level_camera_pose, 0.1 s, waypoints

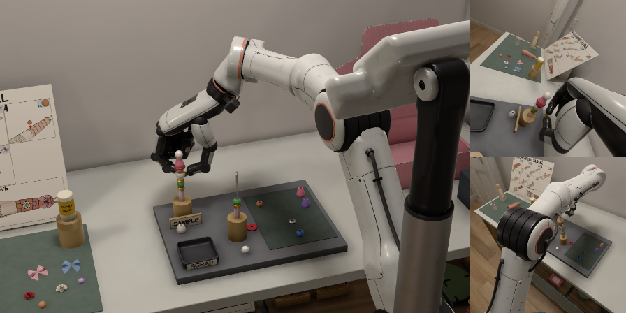R -131 909 1423, -1 100 -9, -99 0 12, 0, tips 24 51 155, 26 80 157, 9 62 100, -14 58 89, -31 56 80. Camera 1016, -1 52 85, 100 3 0
R467727606499600491401500512000t500500500i500500500m500500500r500500500l500500500

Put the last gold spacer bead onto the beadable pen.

R467710605499600491401500512000t500503499m500500501
